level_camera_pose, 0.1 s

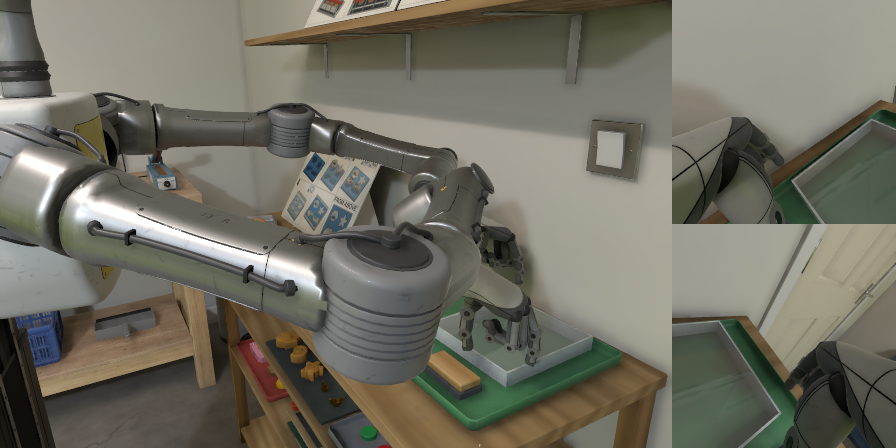R 230 419 650, 6 100 6, 84 -2 -55, 50, tips 11 5 134, 16 96 135, 7 47 80, -11 43 71. L 301 417 884, 8 96 -28, -97 1 -25, 50, tips 11 -6 134, 16 -96 136, 7 -47 80, -11 -44 71. Base. Camera 480, -1 31 95, 100 4 0
R557605412506600506584498445050t500500500i500500500m500500500r500500500 L575604471508596472403501475050t500500500i500500500m500500500r500500500 B500500500

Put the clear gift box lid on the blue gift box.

R557608414504600503583498445050r500500499 L575607467507597476403501475050m500501500
